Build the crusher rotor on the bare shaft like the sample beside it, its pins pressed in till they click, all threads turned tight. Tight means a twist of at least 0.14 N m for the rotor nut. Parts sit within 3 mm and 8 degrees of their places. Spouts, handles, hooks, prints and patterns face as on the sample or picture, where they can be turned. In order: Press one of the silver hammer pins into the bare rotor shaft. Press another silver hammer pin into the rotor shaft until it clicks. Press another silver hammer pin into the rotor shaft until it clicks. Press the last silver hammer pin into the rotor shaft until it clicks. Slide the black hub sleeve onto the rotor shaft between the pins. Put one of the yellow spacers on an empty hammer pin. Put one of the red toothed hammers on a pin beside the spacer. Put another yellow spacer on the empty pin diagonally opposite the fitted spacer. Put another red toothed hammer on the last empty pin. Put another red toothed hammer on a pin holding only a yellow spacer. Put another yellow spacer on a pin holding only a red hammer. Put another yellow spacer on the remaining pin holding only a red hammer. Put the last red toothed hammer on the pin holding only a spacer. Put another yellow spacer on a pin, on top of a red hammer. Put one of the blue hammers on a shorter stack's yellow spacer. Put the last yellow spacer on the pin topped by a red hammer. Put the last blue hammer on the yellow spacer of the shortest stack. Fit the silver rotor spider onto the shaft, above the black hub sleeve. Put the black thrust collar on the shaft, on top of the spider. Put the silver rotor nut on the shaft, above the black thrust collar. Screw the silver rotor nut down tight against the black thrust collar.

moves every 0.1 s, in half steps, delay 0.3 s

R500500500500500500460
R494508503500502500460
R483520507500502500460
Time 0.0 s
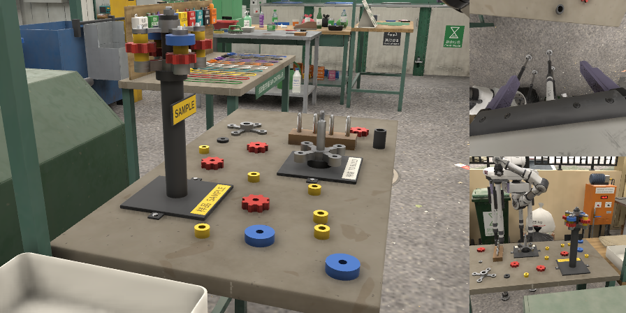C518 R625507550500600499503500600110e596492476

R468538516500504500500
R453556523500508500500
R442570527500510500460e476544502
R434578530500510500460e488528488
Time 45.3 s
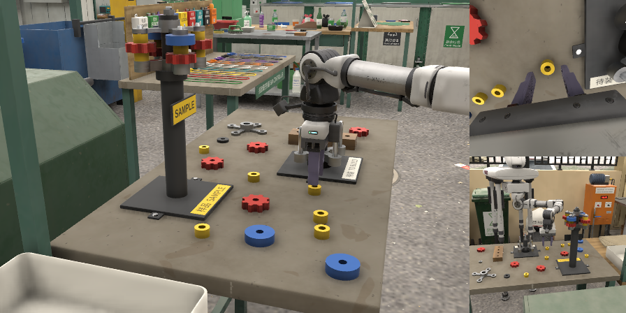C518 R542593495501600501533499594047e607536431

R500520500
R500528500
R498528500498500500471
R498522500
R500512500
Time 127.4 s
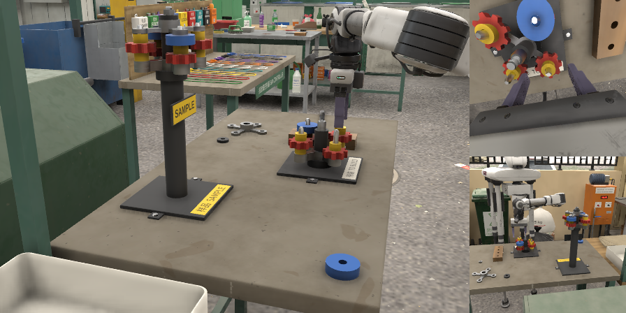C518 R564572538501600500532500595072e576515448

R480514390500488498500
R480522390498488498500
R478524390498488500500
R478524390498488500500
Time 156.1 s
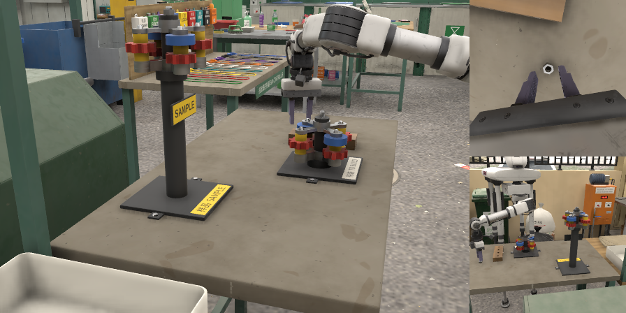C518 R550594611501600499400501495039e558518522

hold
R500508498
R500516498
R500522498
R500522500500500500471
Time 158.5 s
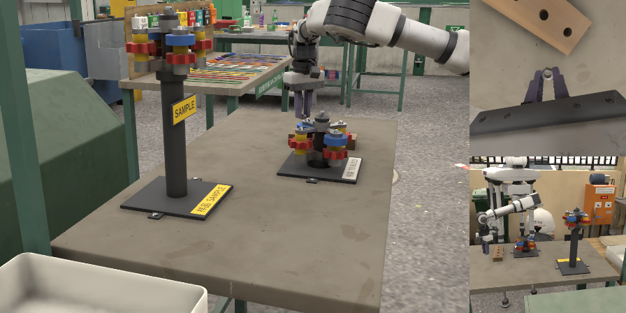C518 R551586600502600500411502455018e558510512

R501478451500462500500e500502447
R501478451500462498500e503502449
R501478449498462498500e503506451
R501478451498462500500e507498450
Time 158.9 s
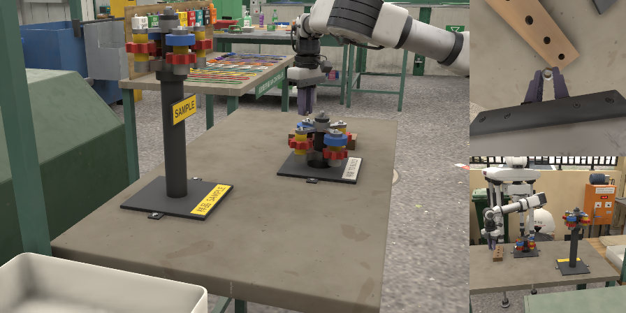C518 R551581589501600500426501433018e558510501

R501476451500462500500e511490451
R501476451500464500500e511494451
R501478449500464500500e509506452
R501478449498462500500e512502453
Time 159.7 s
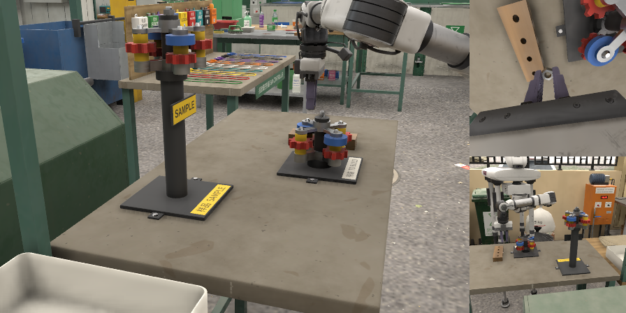C518 R551572569501600500473500404018e561510479

R501478451500464500500e524488455
R503476451498464500500e527482456
R501476451498462500500e529480458
R501478449500462498500e531484458
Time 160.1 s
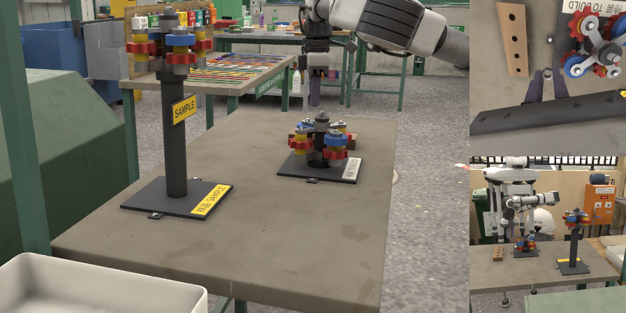C518 R551567558501600500500500400018e565510470

R501478449500462498500e527500456
R503480449500462500500e521516458
R501484449498462500500e523510459
R500490447498464500500
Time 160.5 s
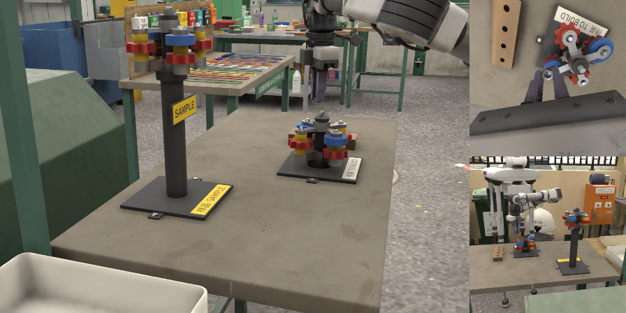C518 R551562548501600500527500404018e571506460

R501496449500464500500
R501512461500466500500
R500526476500472500500
R500522490498484498500
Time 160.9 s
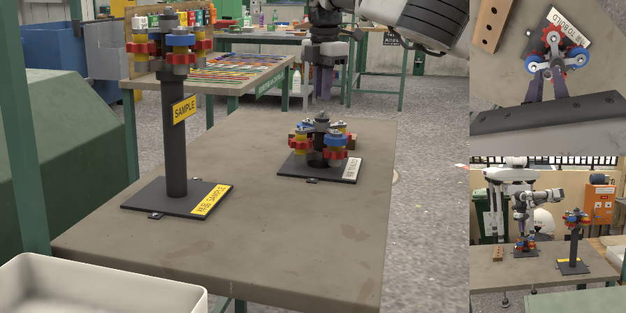C518 R552559537501600500552499414018e576508451

hold
R500500500500500500500
hold
R500502500
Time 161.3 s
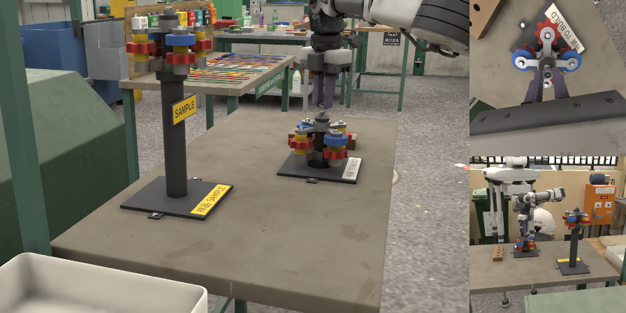C518 R552563533502600500565498424018e580507447

R500506500
R500512502
R500514500
R500514500
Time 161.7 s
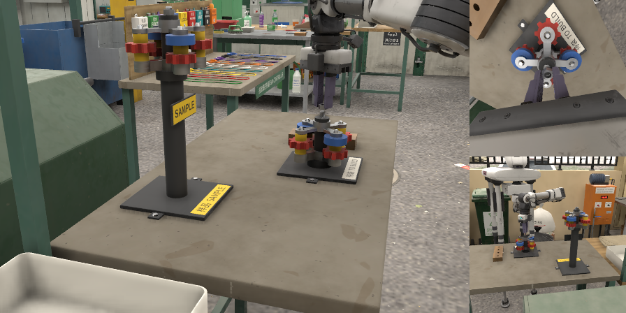C518 R552563532501600500565499424018e580507447

R500514500
R500512498
hold
hold
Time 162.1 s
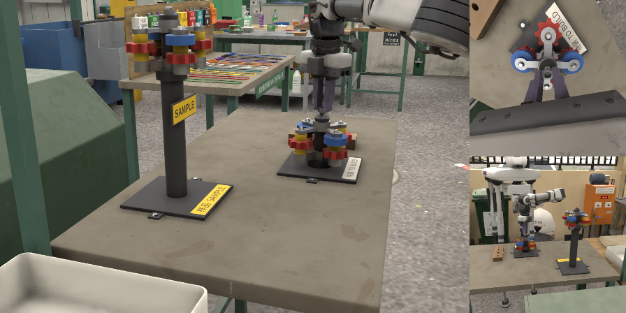C518 R552566533501600500565499424018e580508447

R500502498500544500500
R502502498500590500500
R502502498500612500500
R502502498500614500500e485548497
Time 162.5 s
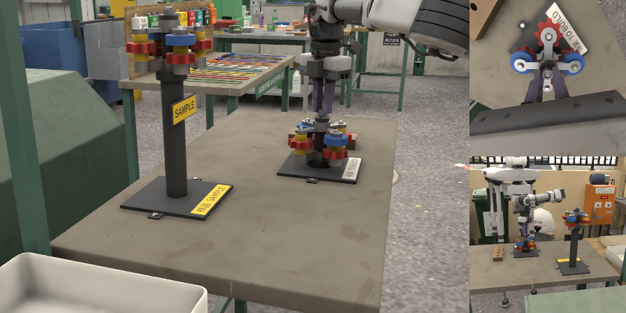C518 R552567533501600500563499423018e580509447

R500502498500614500500
R500502498500614500500
R500502498500614500500e496516499
R502502498500614500500e500506498
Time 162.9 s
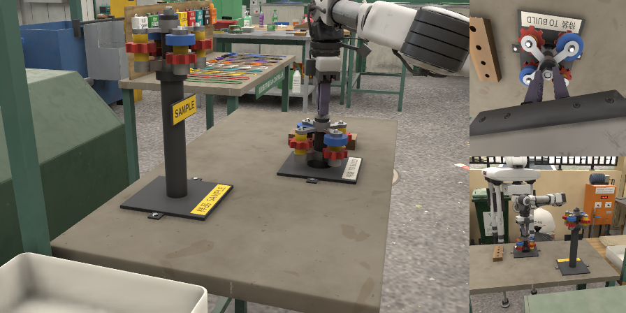C518 R552567533501600500490500400018e577516446

R502502498500614500500
R502502498500612498500e502498498
R502502498500612498500
R502502498500614500500e500502500
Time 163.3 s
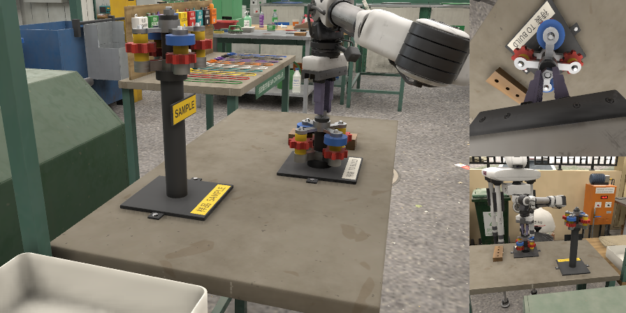C518 R552567533501600500421501439018e576521446

R502502498500614498500e502494500
R502502498500614498500
R502502498500614500500e502500498
R502502498500614498500e502494500
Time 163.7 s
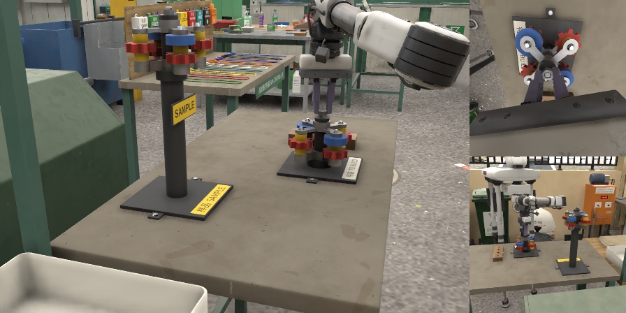C518 R552567533501600500401501515018e575522446

R502502498500612498500
R502502498500612498500e500500500
R502502498500614498500e502498498
R502502498500614500500e500502500
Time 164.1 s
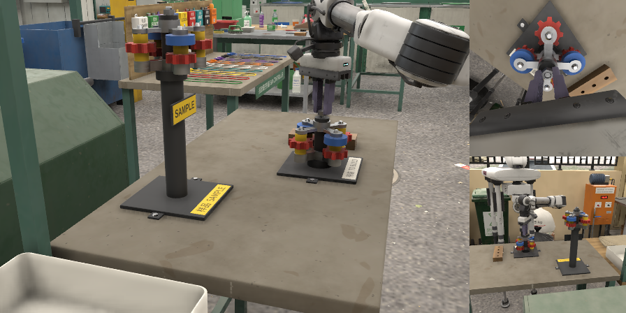C518 R552567533501600500443501582018e576521446

R502502498500614500500e502498500
R502502498500614500500
R502502498500614500500
R502502498500606498500
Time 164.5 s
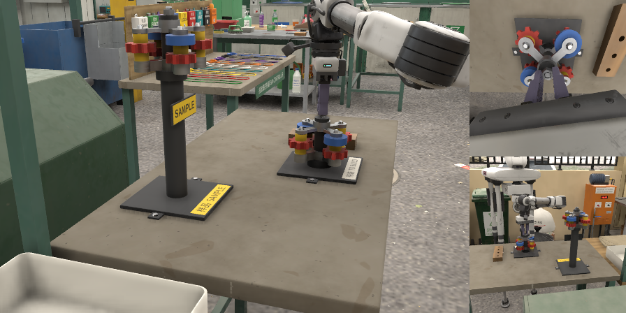C518 R552567533501600500520500598018e575522446

R502502498500568498500
hold
hold
hold
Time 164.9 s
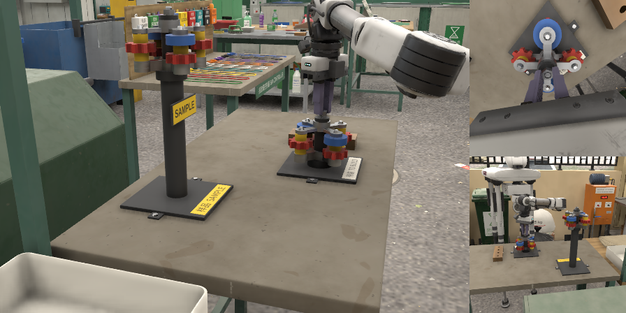C518 R552567533501600500582499558018e574525447

R500500500500500500500
hold
hold
hold
R500500500500500500510
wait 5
R500500498500484500500
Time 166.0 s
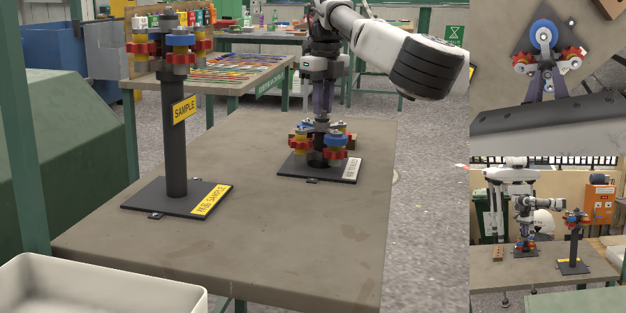C518 R552567533501600500584499553018e574527447

R502500498500442500500
R502502498500406500500
R502500500500392500500
R500500500500388500500
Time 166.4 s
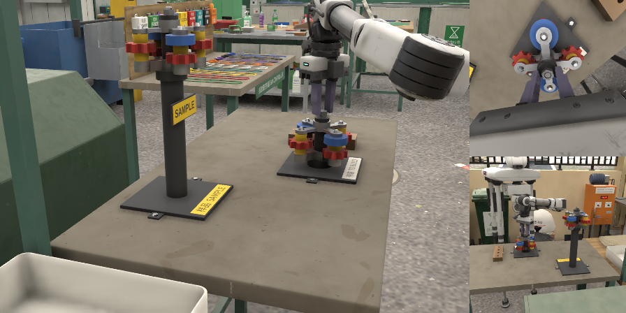C518 R552567533501600500582499557028e574526447

R500500500500388500500
R500500500500388498500
R500500500500388498500e515454503
R500500500500388500500
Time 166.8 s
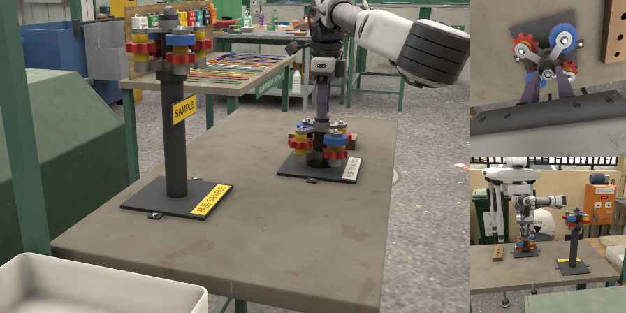C518 R552567533501600500524500597028e576520446

R500500500498388500500
R500500500500390500500e504486501
R498500500500390500500e502496500
R500500500500388500500e498510498
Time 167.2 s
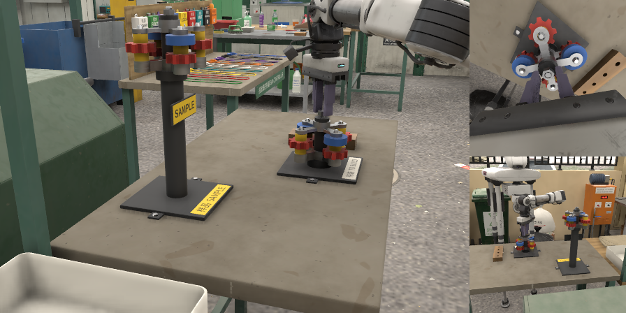C518 R552567533501600500446501584028e579511446

R500500500498388500500e500500500
R500500502500388500500e500500500
R500500500500388500500e500500500
R500500500500388500500e498508498
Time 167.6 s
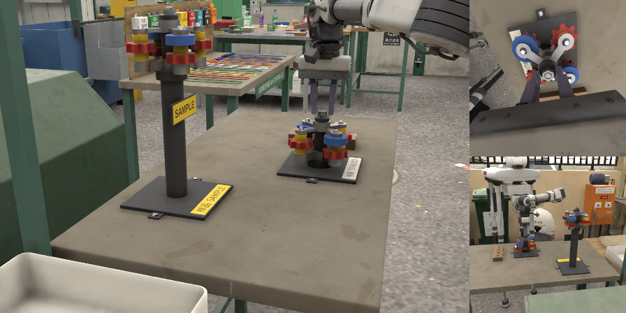C518 R552567533502600500402502520028e580509447

R500500500498388500500e498502500
R500500500498388500500e502492502
R500500500498388500500e500498500
R500500500500388500500e502498500
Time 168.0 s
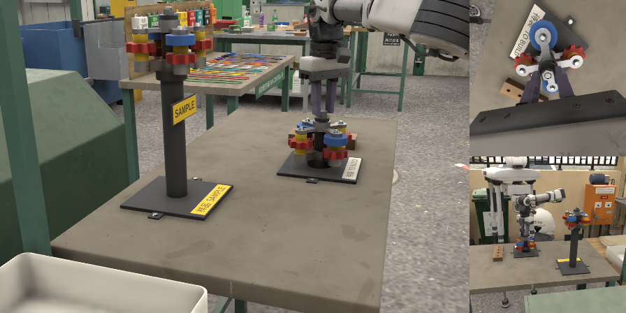C518 R552567533502600500418502443028e580509446

R500500500500388500500e498506500
R500500500498388500500e502494500
R500500500498388500500e498502500
R500500500498388500500e502496500
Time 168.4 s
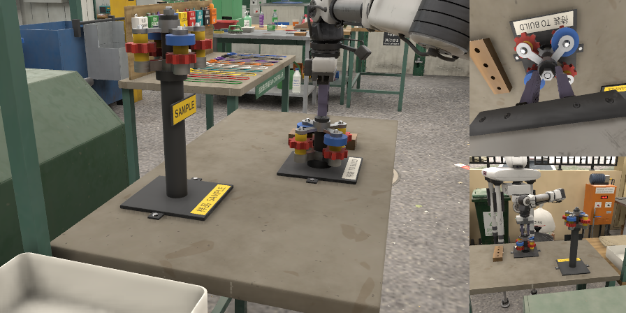C518 R552567533502600500484500401028e580509447

R500500500500388500500e498508498
R500500500500406502500e498506500
R500500500500446500500
hold
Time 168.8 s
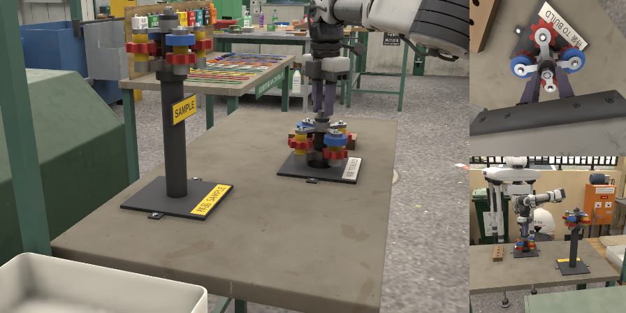C518 R552567533502600500560499420028e580509447

R500500500500498500500
R500500500500502500481
hold
R500500500500500500500
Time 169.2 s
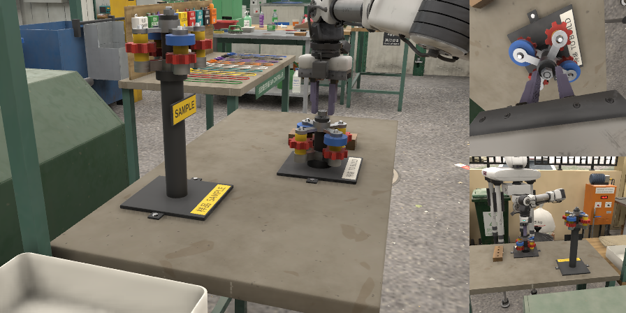C518 R552567533502600500589499454028e580509446

hold
hold
hold
hold
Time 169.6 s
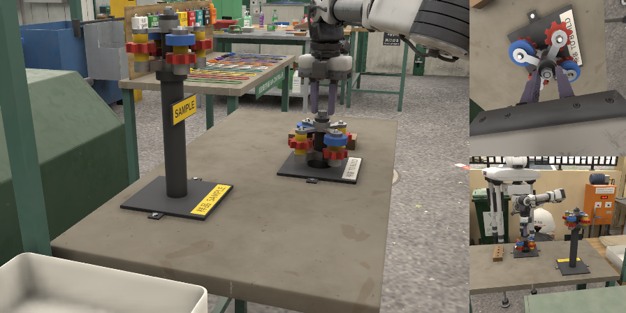C518 R552567533502600500588499453028e580509446

hold
R502500500500546500500
R502500500500590500500
R502500500500612500500e484546499
R502500500500614500500
